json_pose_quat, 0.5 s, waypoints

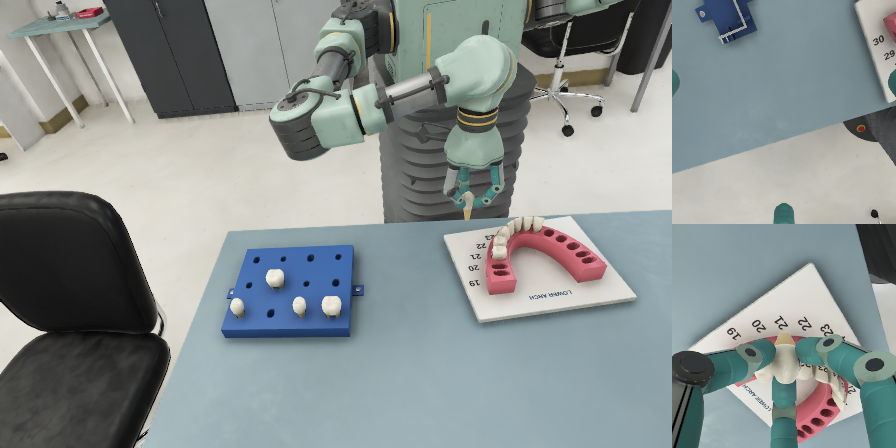R 425 -79 154, 0 0 -100, -42 91 0, 17, tips 0 -15 146, 15 9 147, -15 9 146. L 576 324 290, 0 0 -100, 0 -100 0, 142, tips 0 82 147, 71 -41 147, -71 -41 147. Base. Camera 987 -313 628, -76 -1 -65, 9 99 -13
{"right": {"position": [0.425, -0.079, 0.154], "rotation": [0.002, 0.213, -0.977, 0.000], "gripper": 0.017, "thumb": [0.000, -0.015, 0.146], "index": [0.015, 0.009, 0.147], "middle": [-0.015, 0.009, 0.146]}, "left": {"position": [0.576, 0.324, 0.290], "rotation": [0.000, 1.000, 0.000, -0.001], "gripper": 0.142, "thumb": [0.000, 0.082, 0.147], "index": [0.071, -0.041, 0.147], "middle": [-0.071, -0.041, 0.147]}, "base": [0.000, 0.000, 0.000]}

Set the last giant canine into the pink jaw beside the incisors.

{"right": {"position": [0.441, 0.048, 0.153], "rotation": [-0.002, 0.149, -0.989, -0.002], "gripper": 0.002, "thumb": [0.000, -0.004, 0.141], "index": [0.001, 0.000, 0.139], "middle": [-0.002, 0.001, 0.139]}, "left": {"position": [0.576, 0.325, 0.290]}}
